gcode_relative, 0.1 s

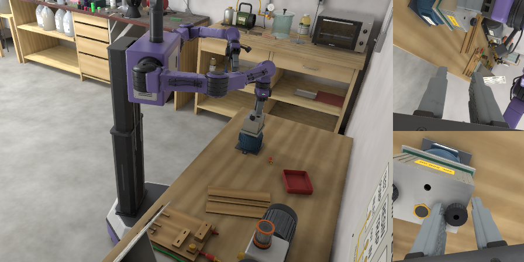R 556 29 193, 0 0 -100, -18 98 0, 34. L 415 201 331, 19 -80 -57, 15 -55 82, 30. Base. Camera 451 -1417 934, -11 84 -53, 98 17 6

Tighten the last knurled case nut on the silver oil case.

G4 P0
